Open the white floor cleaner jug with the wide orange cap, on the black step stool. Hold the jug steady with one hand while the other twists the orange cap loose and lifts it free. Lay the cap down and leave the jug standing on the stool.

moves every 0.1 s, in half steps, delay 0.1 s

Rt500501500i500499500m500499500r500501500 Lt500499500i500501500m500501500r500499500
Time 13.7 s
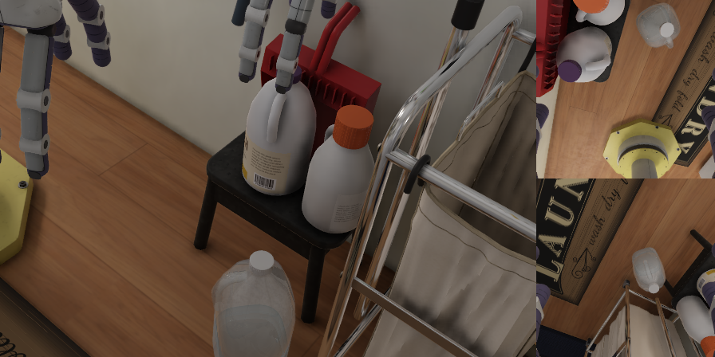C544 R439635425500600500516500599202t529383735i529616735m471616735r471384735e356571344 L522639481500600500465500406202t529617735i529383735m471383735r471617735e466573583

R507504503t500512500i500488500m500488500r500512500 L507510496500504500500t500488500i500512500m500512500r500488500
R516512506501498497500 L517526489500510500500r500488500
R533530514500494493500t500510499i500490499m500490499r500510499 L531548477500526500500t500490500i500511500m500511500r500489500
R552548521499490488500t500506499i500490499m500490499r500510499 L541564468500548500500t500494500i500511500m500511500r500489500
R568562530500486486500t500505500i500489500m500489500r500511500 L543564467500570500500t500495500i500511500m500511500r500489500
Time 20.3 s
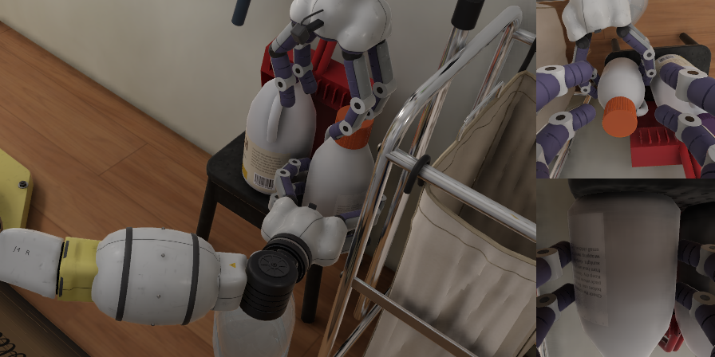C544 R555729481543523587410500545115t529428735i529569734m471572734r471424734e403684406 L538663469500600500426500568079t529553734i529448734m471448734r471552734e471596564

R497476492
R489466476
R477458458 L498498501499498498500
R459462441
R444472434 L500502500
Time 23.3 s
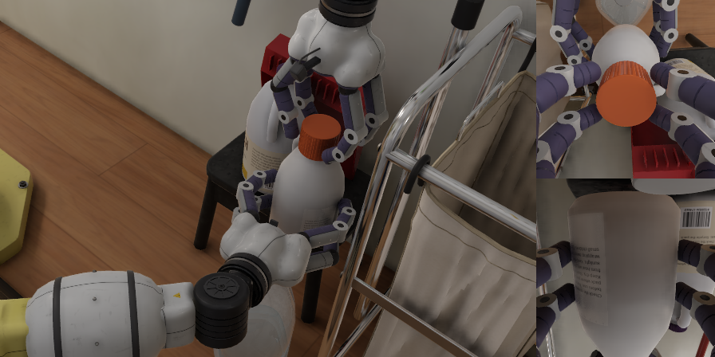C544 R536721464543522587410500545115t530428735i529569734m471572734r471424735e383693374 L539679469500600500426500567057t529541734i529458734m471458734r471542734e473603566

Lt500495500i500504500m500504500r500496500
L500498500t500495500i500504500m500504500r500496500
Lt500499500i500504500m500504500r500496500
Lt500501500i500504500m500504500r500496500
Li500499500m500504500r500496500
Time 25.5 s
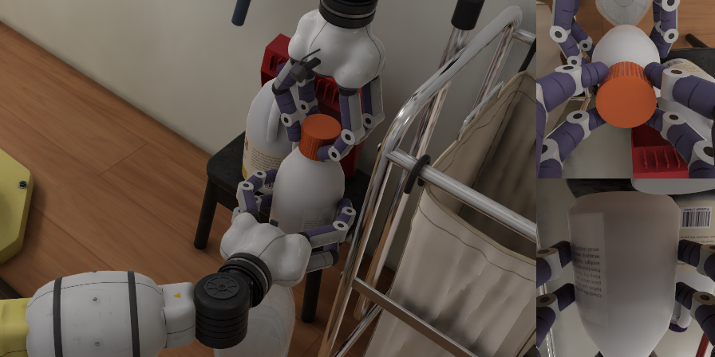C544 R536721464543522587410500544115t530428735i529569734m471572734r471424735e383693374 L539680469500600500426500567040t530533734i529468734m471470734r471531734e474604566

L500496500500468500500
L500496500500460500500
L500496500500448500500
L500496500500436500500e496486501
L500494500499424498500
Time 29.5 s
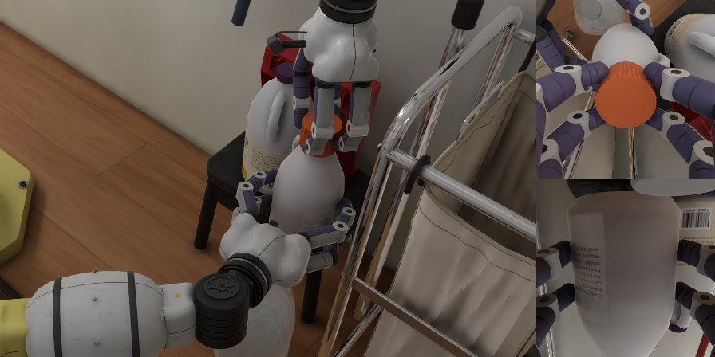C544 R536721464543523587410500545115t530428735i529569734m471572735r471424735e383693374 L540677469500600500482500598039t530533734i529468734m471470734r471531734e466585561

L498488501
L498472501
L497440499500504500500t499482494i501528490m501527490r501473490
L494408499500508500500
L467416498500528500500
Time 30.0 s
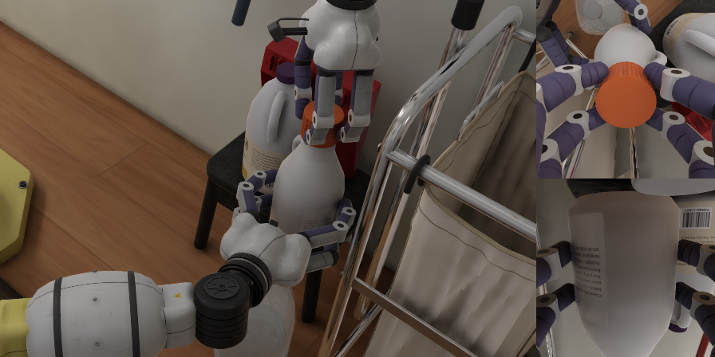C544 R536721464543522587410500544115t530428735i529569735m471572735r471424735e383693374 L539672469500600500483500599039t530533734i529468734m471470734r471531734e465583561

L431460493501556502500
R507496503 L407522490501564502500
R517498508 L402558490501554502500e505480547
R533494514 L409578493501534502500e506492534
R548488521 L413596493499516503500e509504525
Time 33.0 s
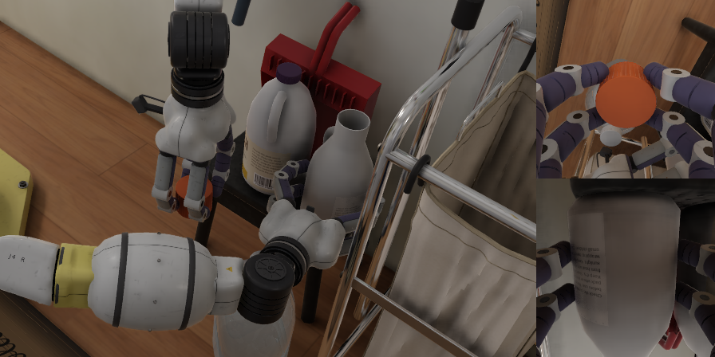C544 R554728480544522587411500545115t530428735i529569735m471572735r471424735e402686403 L485717463500600500532500595039t530533734i529468734m471470734r471531734e467583569

Rt500506500i500490500m500490500r500510500
Rt500499500i500501500m500501500r500499500
Rt500497500i500503500m500503500r500497500
R500500500t500495500i500504500m500504500r500496500
Rt500490500i500512500m500509500r500491500
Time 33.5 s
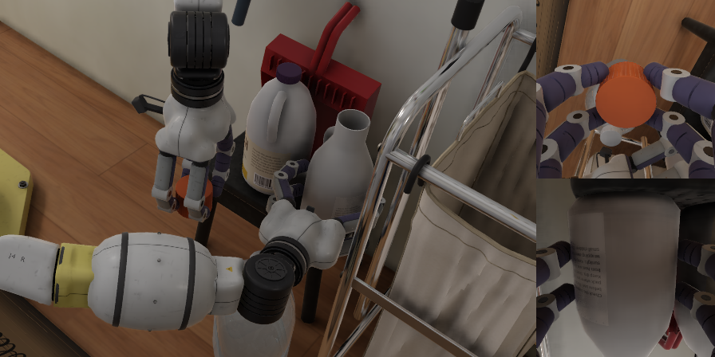C544 R554728479544522587411500545119t530426735i529571735m471574735r471421735e402685403 L485717463500600500532500595039t530533734i529468734m471470734r471531734e468583569

Rt500493500m500507500r500493500
Ri500507500r500499500
R499500498i500501500r500504500
R493498486
R483496468
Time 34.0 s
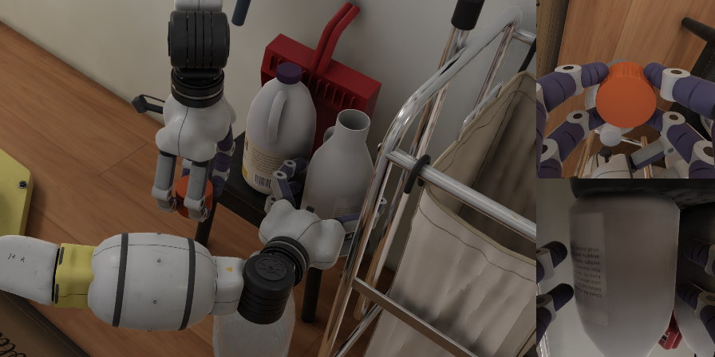C544 R554729479544522587411500545139t530418735i529582735m471582735r471417735e402686403 L485717463500600500532500595039t530533734i529468734m471470734r471531734e468583569

R471490442
R461484420
R456482409
R455484410
R460490426
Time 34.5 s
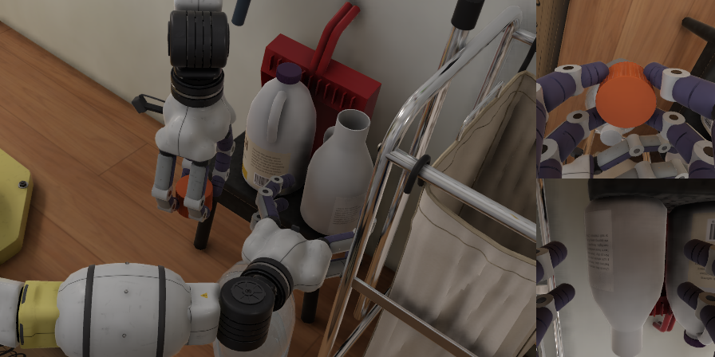C544 R545726462545523586411500546139t530418735i529582735m471582735r471418735e392690386 L485717463500600499532501595039t530533734i529468734m471470734r471531734e468583569

R473494448
R487496473
hold
hold
hold
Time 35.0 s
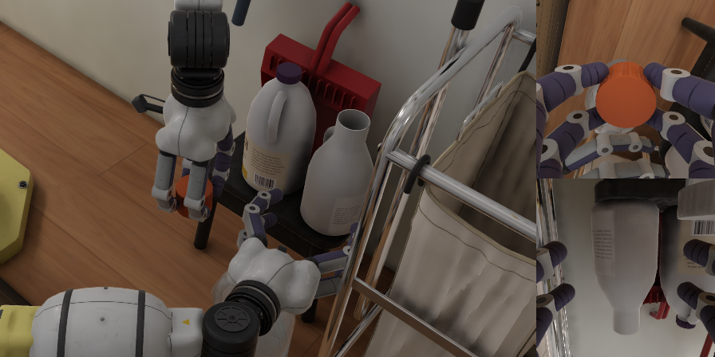C544 R540724453544522587411500545139t530418735i529582735m471582735r471418735e386691376 L485717463500600500532500595039t530533734i529468734m471470734r471531734e468583569

R500500500
hold
R500498500 L500502500
R500494500
R500490500e501488502 Le499496496
R502484499e501480504 Le498494494
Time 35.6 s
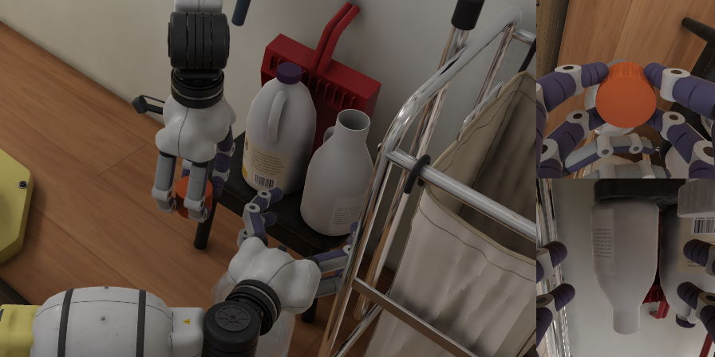C544 R540724453544522587411500545139t530418735i529582735m471582735r471418735e387691377 L485717463500600500532500595039t530533734i529468734m471470734r471531734e468583569

R502476499e501474509 Le496492493
R500478500e499472510 L500504500e497492492
R500476500e499468510 Le497492492
R498468501e501462512 Le496488493
R498466501e502456513 Le494486492
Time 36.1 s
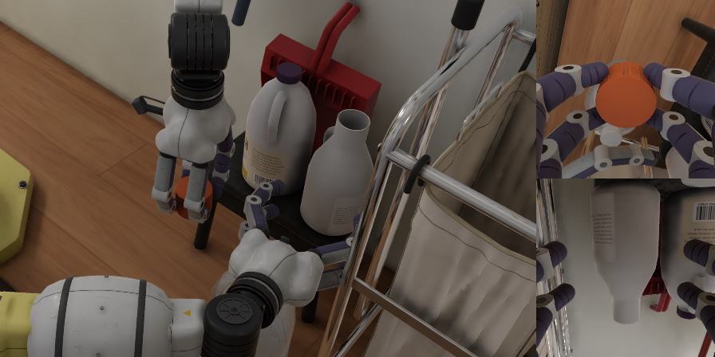C544 R541717453544522587411500545139t530418735i529582735m471582735r471418735e387685379 L485717463500600500532500595039t530533734i529468734m471470734r471531734e467581567

R500462500e501452516 Le494484492
R503460501497500499500e501448516 Le493484490
R502460499e501448516 Le493484490
R500456500e501446516 Le493484490
R498456501e501444516 Le492484491
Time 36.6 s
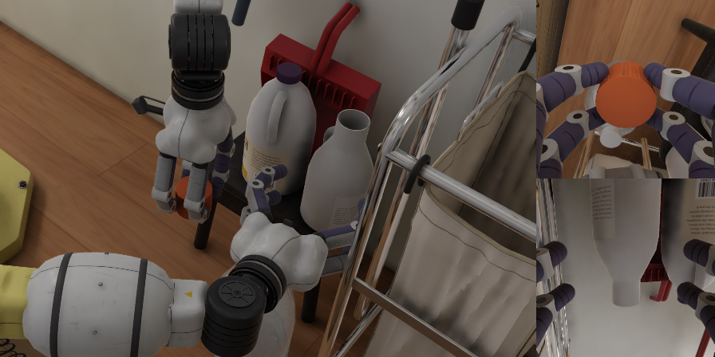C544 R541707453544522587411501545139t530418735i529582735m471582735r471418735e387672383 L485718463499600500532500595039t530533734i529468734m471470734r471531734e465577565

R499458503e501444516 Le494482492
R500456500e503444515 Le494482492
R502452499e503442515 Le494482492
R500454500e503444515 Le493484490
R499456503e503444515 L500500500e493484490
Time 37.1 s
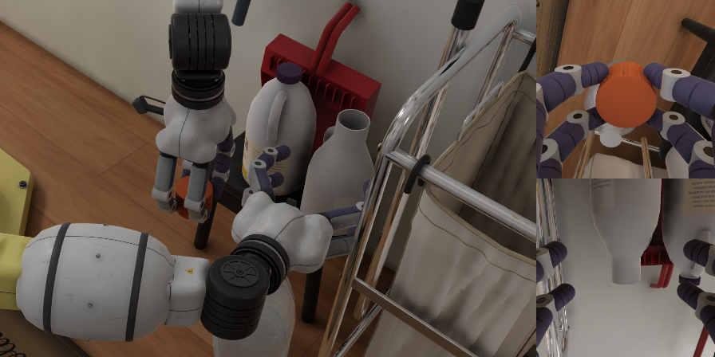C544 R541696453544522587411501545139t530418735i529582735m471582735r471418735e388658387 L485718463499600500532500595039t530533734i529468734m471470734r471531734e463573562

R500458500e503444515 Le493484490
R500456500e504444517 Le494484492
R499462498e505446518 Lt500483494i501528489r501473489e494484492
R500464500e506444520 Le494484492
R500464500e508444523 L498498501e494484492
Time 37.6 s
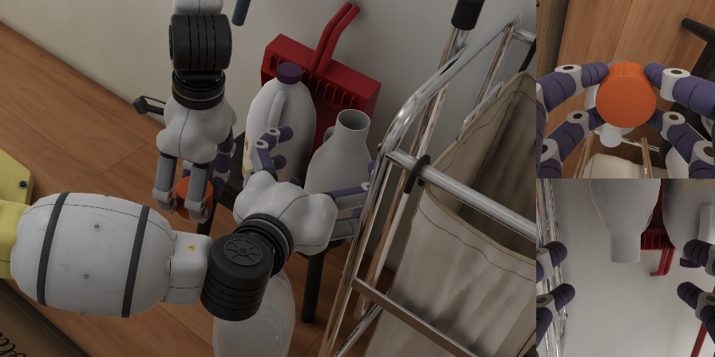C544 R540684453544523587411501545139t530418735i529582735m471582735r471418735e388644391 L485718463499600500532500595039t530533734i529468733m471470734r471531733e462570559

R501468502e507450522 Le494484492
R500474500e506458516 L500498500e496486493
R500478500501500502500e505466511 Le497490495
R500480500e503472508 Le498490497
R500482500e503478508
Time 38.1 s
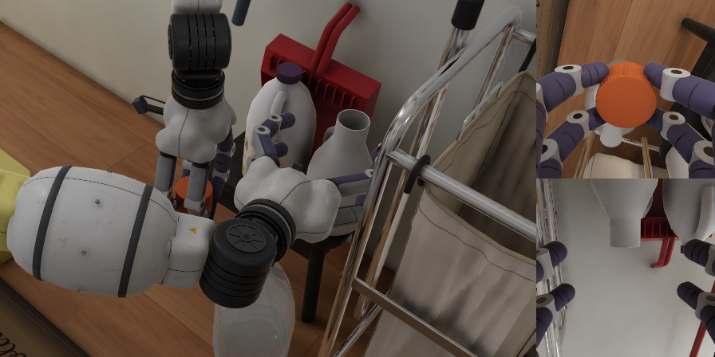C544 R540678453544522587411500545139t530418735i529582735m471582735r471418735e390632396 L485717463500600500532500595039t530533734i529468733m471470734r471531733e460567557

R500486500e501482504 L500496500
Re502490503
hold
hold
hold
hold
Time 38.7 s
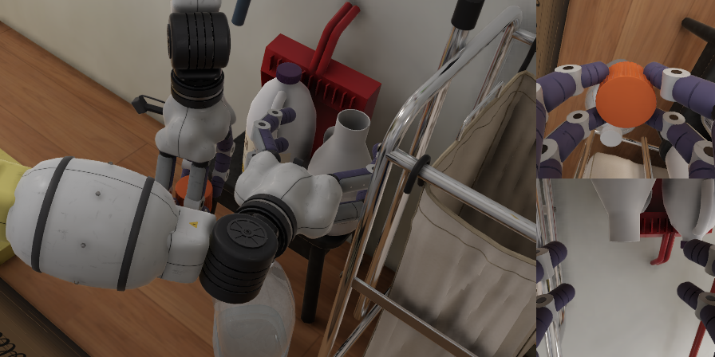C544 R540675453544522587411500545139t530418735i529582735m471582735r471418735e390629397 L485717463500600500532500595039t530533734i529468733m471470734r471531733e460566557

hold
L497500499i501528490m501527490r501473490
L493502497i501528490m501527490r501473490
L484506494500504500500i501528490m501527490r501473490e502512499
L475510491500506500500i501528489m501527490r501473490e503518501
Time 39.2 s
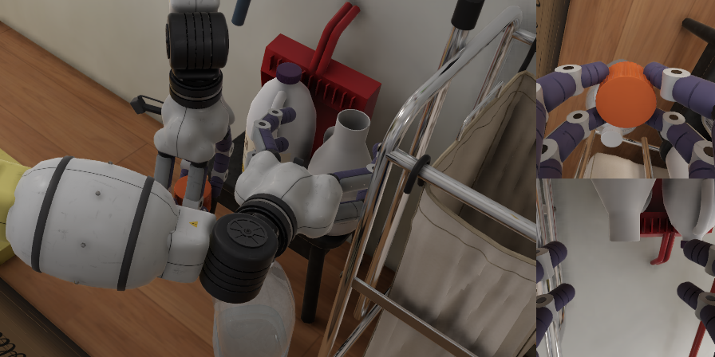C544 R540675453544522587411500545139t530418735i529582735m471582735r471418735e390629397 L485717463500600500532500595039t530533734i529468733m471470734r471531733e460566557

L466512489500506500500e503520501
L461514485500508500500e501520497
L455516482500510500500e502528499
L448516479500510500500e503536501
L443516480500512500500e504544502
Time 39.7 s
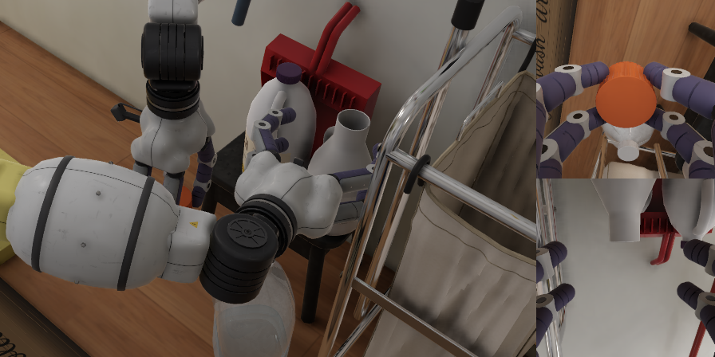C544 R540675453544522587411500545139t530418735i529582735m471582735r471418735e390628397 L476721459500600500538500592039t530533734i529468733m471470734r471531733e460571557

L445514479500512500500e503546505
L446510476498512501500e503552505
L448508477498512501500i501528490m501527490r501473490e502556503
L451508477500512500500i501528490m501527490r501473490e501562509
L458506480500510500500i501528490m501527490r501473490e501566512
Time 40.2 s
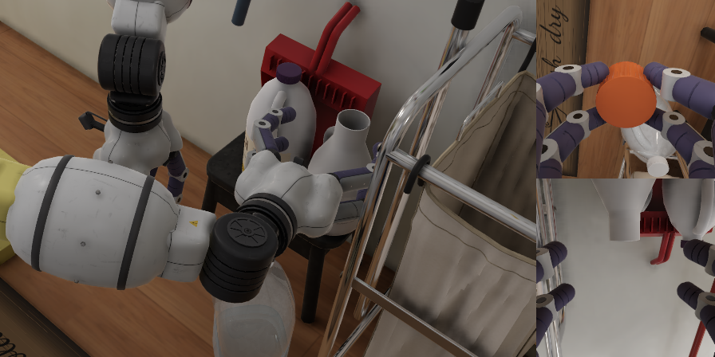C544 R540675453544522587411500545139t530418735i529582735m471582735r471418735e390628397 L461724453500600500549500587039t530533734i529468733m471470734r471531733e461583557

L462502479498508501500i501528490m501527490r501473490e498568508
L468500481498508501500i501528490m501527490r501473490e497568509
L475500483500508500500i501528489m501527490r501473490e493572512
L481498486500506500500i501528489m501527490r501473490e492578513
L491498489500504500500i501528490m501527490r501473490e489578517
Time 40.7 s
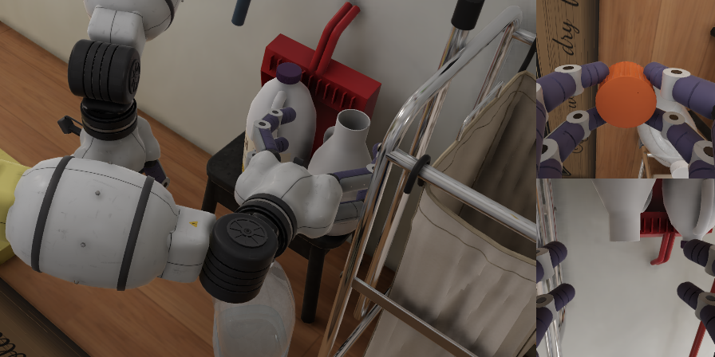C544 R540675453544522587411500545139t530418735i529582735m471582735r471418735e390629397 L452724448500600500556500583039t530533734i529468733m471470734r471531733e460601559

L501496494i501528490m501527490r501473490e487578520
L510496501i501528490m501527490r501473490e486578522
L518498505499498498500i501528489m501527490r501473490e483578525
L525500512499496498500i501528489m501527490r501473490e482580527
L536500522499494498500i501528490m501527490r501473490e479578530
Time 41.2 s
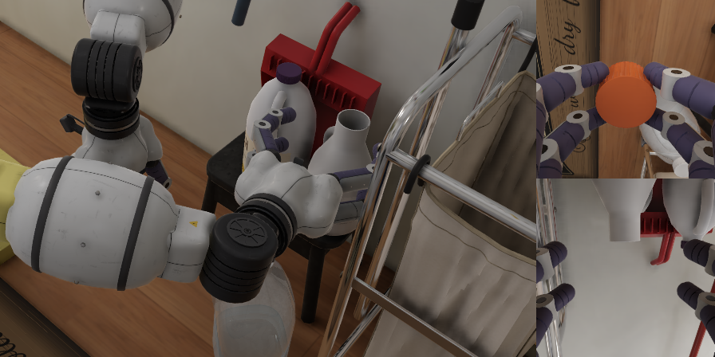C544 R540675453544522587411500545139t530418735i529582735m471582735r471418735e390629397 L454722448499600500556500583039t530533734i529468733m471470734r471531733e457621564

L544504531499492498500i501528490m501527490r501473490e480576535
L550508539500490500500i501528489m501527490r501473490e478574539
L554510548501488497500i501528489m501527490r501473490e476574540
L560514558501486497500i501528489m501527490r501473490e474572544
L560518566501484497500i501528490m501527490r501473490e472570548
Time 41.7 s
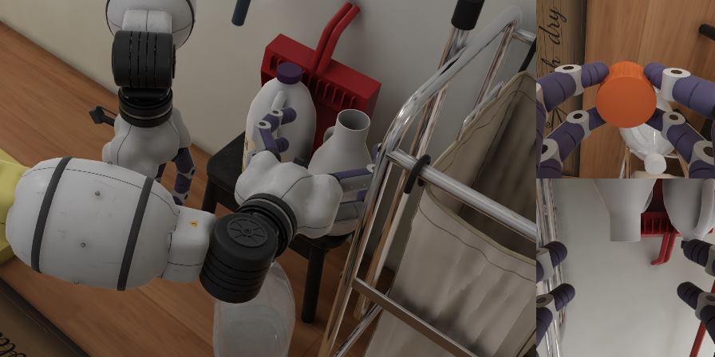C544 R540675453544522587411500545139t530418735i529582735m471582735r471418735e390629397 L467723457499600499549501587039t530533734i529468733m471470734r471531733e451640573

L559520571501484497500i502528490m502527490r502473490e472564548
L556522578502484496500i502528489m502527490r502473490e471560550
L552524578502484496500i502528489m502527490r502473490e473556549
L550526582502482496500i502528489m502527490r502473490e470554549
L546526584503484498500i502528490m502527490r502473490e470550549
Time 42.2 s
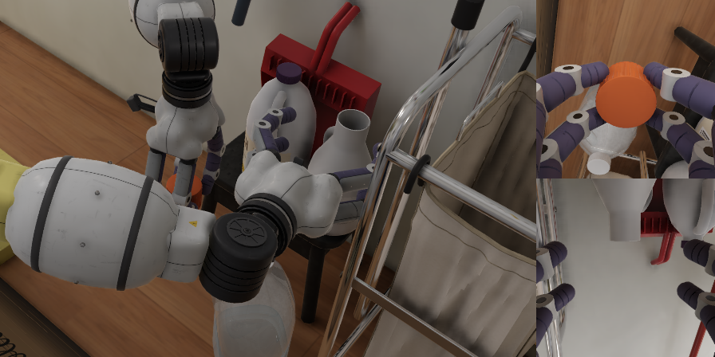C544 R540675453544522587411500545139t530418735i529582735m471582735r471418735e390629397 L480727474499600499538501593039t530533734i529468733m471470734r471531733e444656586

L541524583502484499500i502528490m502527490r502473490e469544547
L536524579502486499500t499483495i502528489m502527490r502473490e469542544
L532522577502486496500i502528489m502527490r502473490e470538542
L527520573502488496500i502528490m502527490r502473490e472534538
L523520567503488498500i502528489m502527490r502473490e474528534
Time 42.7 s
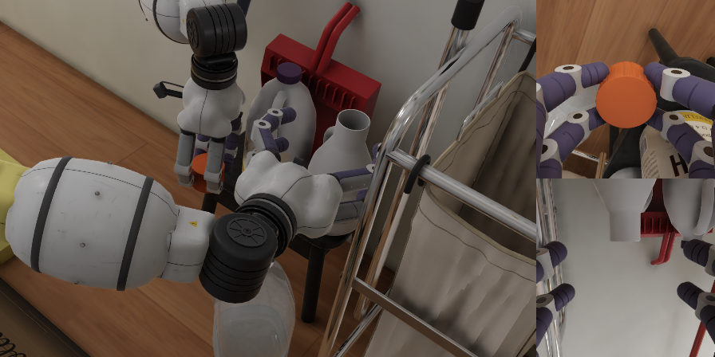C544 R540675453544522587411500545139t530418735i529582735m471582735r471418735e390629397 L490733495499600499524502597039t530533734i529468733m471470734r471531734e436668599

L519518562503490498500i502528489m502527490r502473490e477524530
L516516557503490498500i502528489m502527490r502473490e479522526
L513514549502492499500i502528489m502527490r502473490e481518522
L512512543502492499500i502528489m502527490r502473490e483516518
L509510535i502528489m502527490r502473490e486512514
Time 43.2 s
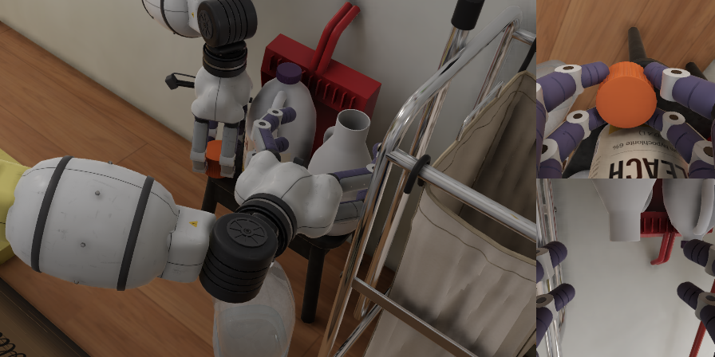C544 R540675453544522587411500545139t530418735i529582735m471582735r471418735e390629397 L496738512500600499515501599039t529533734i529468733m471470734r471531734e430674608

L503506527502496499500i502528489m502527490r502473490e491508511
L503504519i502528489m502527490r502473490e494506506
L502504513503498501500i502528489m502527490r502473490
Li502528489m502527490r502473490
Li502528489m502527490r502473490
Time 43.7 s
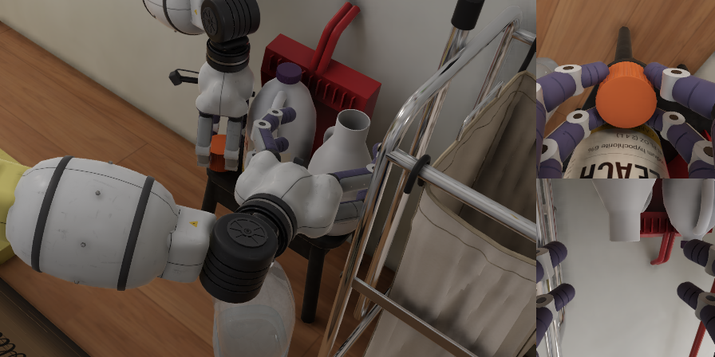C544 R540675453544522587411500545139t530418735i529582735m471582735r471418735e390629397 L497739518500600500512500599039t529533734i529468733m471470734r471531734e427677611

Li502528489m502527490r502473490
Li502528489m502527490r502473490
Li502528489m502527490r502473490
L500504500i502528489m502527490r502473490
L500508500i502528489m502527490r502473490e507492510
L500510500i502528489m502527490r502473490e513488516
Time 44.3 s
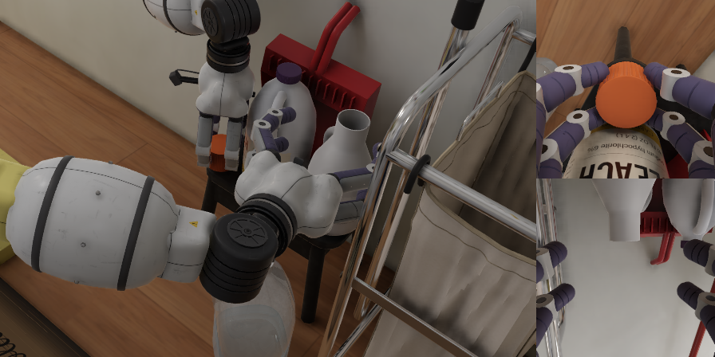C544 R540675453544522587411500545139t530418735i529582735m471582735r471418735e390629397 L497739518500600500512500599039t529533734i529468733m471470734r471531734e427676611

L502508499i502528489m502527490r502473490e514486517
L499508498i502528489m502527490r502473490e512488514
L501508502i502528489m502527490r502473490e512488514
L501508502i502528489m502527490r502473490e510488515
L500500500500500500500i502528489m502527490r502473490e500500500
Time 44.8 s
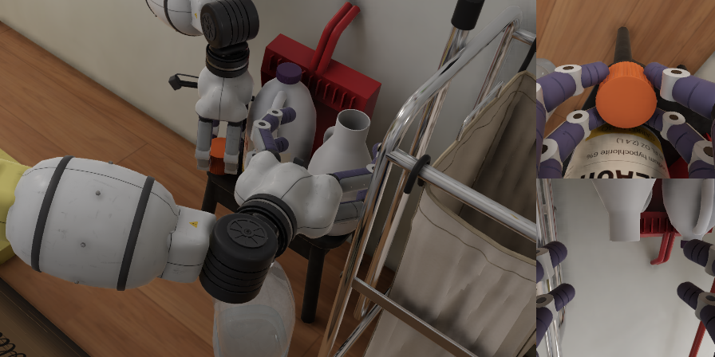C544 R540675453544522587411500545139t530418735i529582735m471582735r471418735e390628397 L497741518500600501512499599039t529533734i529468733m471470734r471531734e431673614

Li502528490m502526490r502473490
Li502528490m502526490r502473490
Li502528490m502526490r502473490
Li502528490m502526490r502473490
Li502528490m502526490r502473490
Lt500495498i501513495m501512496r501487496
Lt500511499i500492500m500495499r500508500
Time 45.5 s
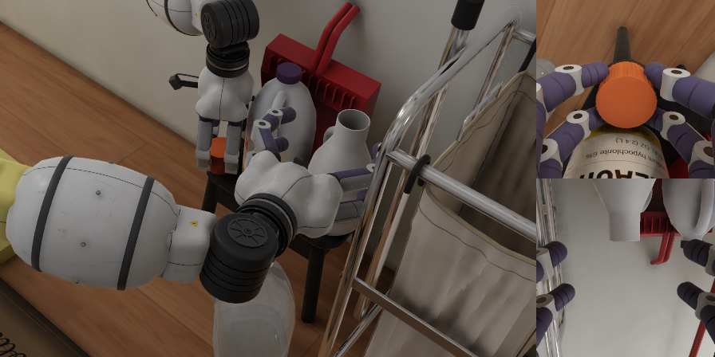C544 R540675453544522587411500545139t530418735i529582735m471582735r471418735e390628397 L497741518500600501512499599039t529533734i529468733m471471733r471531734e431673614

L500500500498500501500t500510499r500507500
Lt500510499i500491501m500495499r500507500
Lt500509500i500490501m500492500r500509500
Lt500504501i500489501m500490501r500510501
Lt500500501i500489501m500489502r500511501
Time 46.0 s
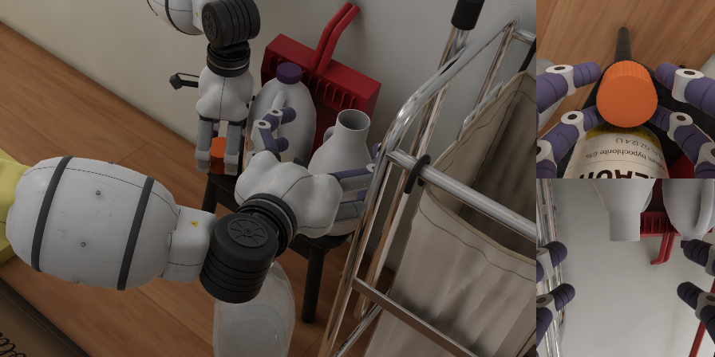C544 R540675453544522587411500545139t530418735i529582735m471582735r471418735e390628397 L497741518500600500512500599063t530547733i529458734m471464732r471540734e430673614

Lt500498501i500489501r500511501
Li500490500r500510500
Li500490500r500510500
Lr500508500
hold
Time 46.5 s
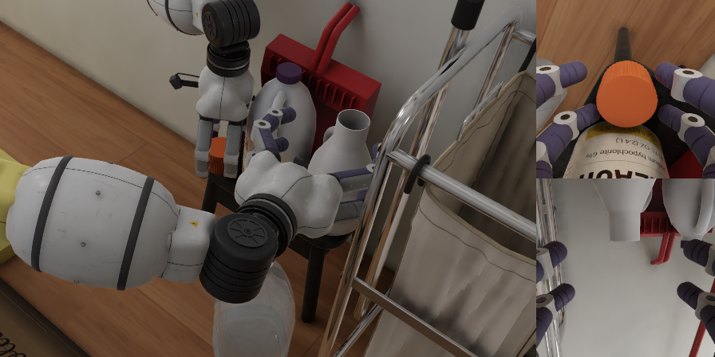C544 R540675453544522587411500545139t530418735i529582735m471582735r471418735e390628397 L497741518500600500512500599080t530547734i529442735m471454734r471557735e430673614

hold
hold
L499498498499500498500
L497488495497500495500e488510503
L494470492492502491500e477520505
L493452490489502488500e468528509
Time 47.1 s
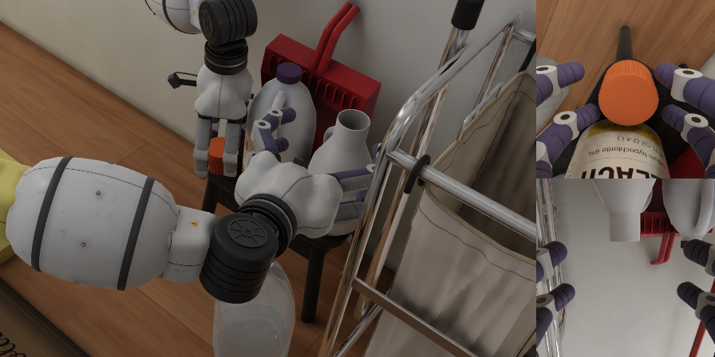C544 R540675453544522587411500545139t530418735i529582735m471582735r471418735e390628397 L496740517502600498512502599083t530547734i529438735m471454734r471561735e429674614

L494442494489500483500e462532511
L494438499489500483500e459532510
L497446507491498487500e465526509
L498462508493498490500e474518505
L499482506e487510502
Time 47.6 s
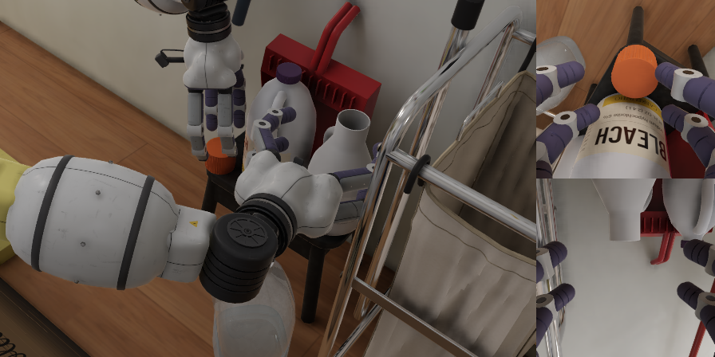C544 R540675453544522587411500545139t530418735i529582735m471582735r471418735e390628397 L496725516515598488513510599083t530547734i529438735m471454734r471561735e420681617

hold
hold
hold
hold
hold
hold
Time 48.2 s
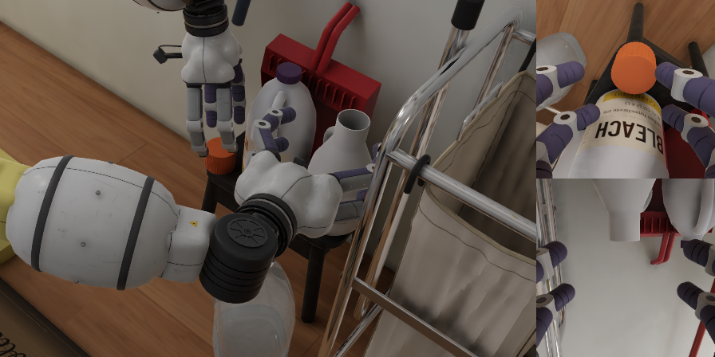C544 R540675453544522587411500545139t530418735i529582735m471582735r471418735e390628397 L496724517516598488513510599083t530547734i529438735m471454734r471561735e419683618

hold
hold
hold
hold
hold
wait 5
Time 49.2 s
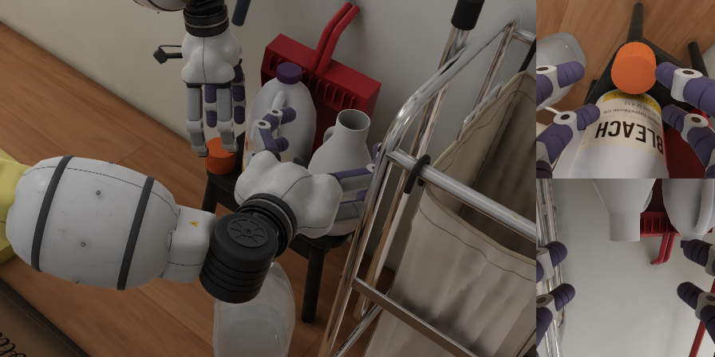C544 R540675453544522587411500545139t530418735i529582735m471582735r471418735e390628397 L496724517516598488513510599083t530547734i529438735m471454734r471561735e419683618

done
